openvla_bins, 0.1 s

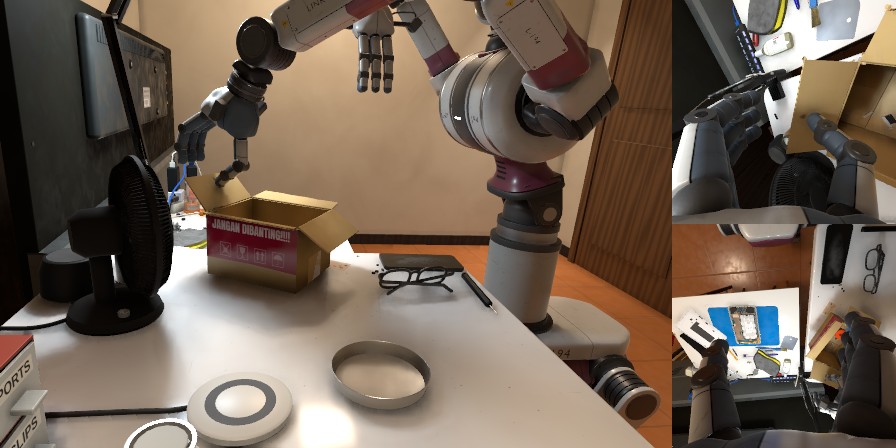R 65 -282 902, -5 96 28, 13 28 -95, 126, tips 0 -75 145, 23 74 147, 0 74 147, -23 74 147. L -226 -102 786, -52 74 42, 76 63 -17, 52, tips 0 36 145, 23 -34 146, 0 -34 146, -23 -34 146. Camera 301, 6 -96 -28

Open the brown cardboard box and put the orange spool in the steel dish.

128 128 128 128 128 128 255 128 128 128 128 128 128 128 128 128 128 128 128 128 131 129 128 128 128 105 128 128 128 128 128 128 128 128 128 128 128 128
